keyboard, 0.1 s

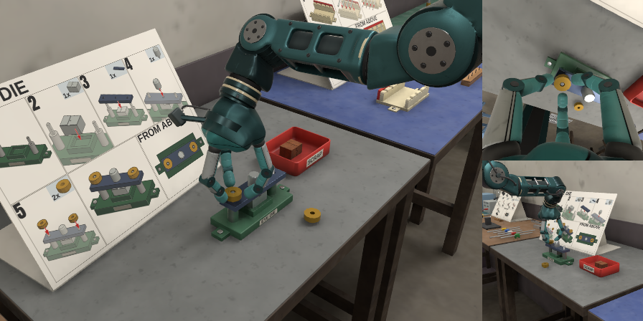R -12 468 686, 0 100 0, 69 0 72, 34, tips 0 -26 151, 22 13 151, -22 13 151. Base. Camera 549, 0 52 86, 100 0 0

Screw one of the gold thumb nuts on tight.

> a1 r1 q11 z7
